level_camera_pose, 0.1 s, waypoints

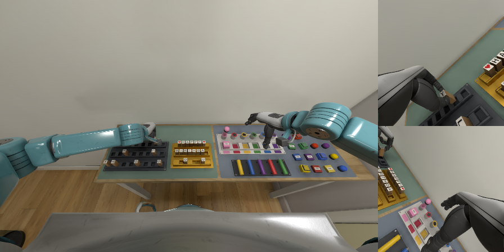R 272 423 283, 0 100 0, -29 0 96, 96, tips 15 -12 123, 21 106 124, 4 106 125. L -177 545 336, 0 100 0, 1 0 -100, 3, tips 16 -33 124, 16 -60 125, 7 -43 72. Base. Head 0 53. Camera 625, 0 80 61, 100 0 0
R568606321500600500471500596096t500500500i500500500m500500500 L456636334500600500501500400003t500500500i500500500m500500500 B500500500 E500500

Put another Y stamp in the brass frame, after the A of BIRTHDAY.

L457631334500600500501500400000t501488496i502512496m500500499 E498500
